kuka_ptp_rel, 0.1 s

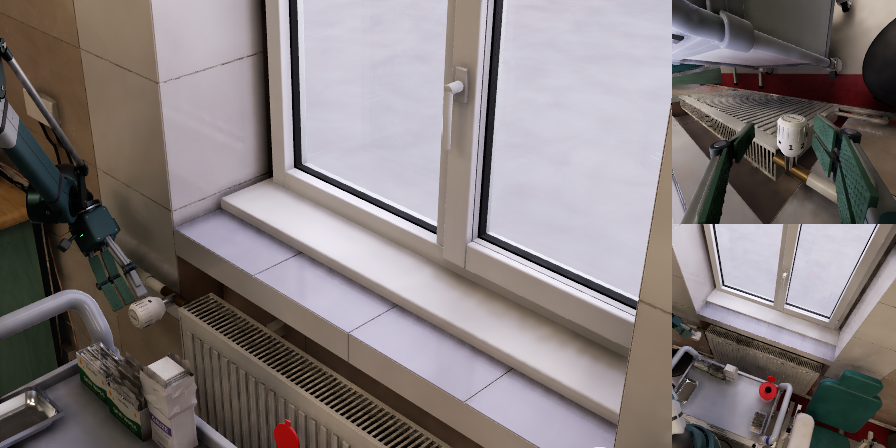R joints -45 65 139 -32 113 37, 758 513 865, 7 -62 -78, 0 78 -63, 99. Torso joints 316. Camera -235 -1253 2148, 60 64 -49, 73 -69 -1

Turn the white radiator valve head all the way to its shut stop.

PTP_REL {A1 0.32, A2 0.65, A3 0.91, A4 -0.10, A5 -0.19, A6 -0.29}
